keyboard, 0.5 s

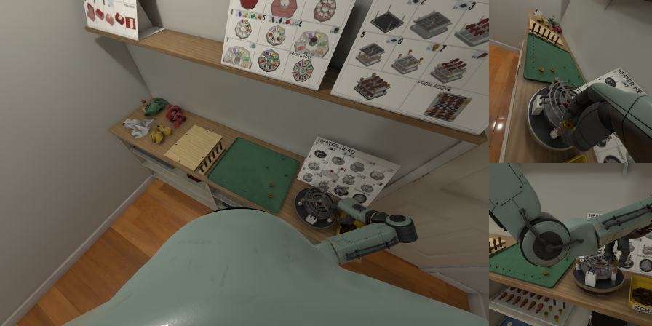R 444 792 228, 0 100 0, -39 -1 92, 16, tips 18 38 148, 31 74 149, 8 73 150, -13 51 67. Base. Camera 1807, 0 83 56, 100 0 0

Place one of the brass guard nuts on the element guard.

> d1 f4 e5 x15 thumb 1 0 0
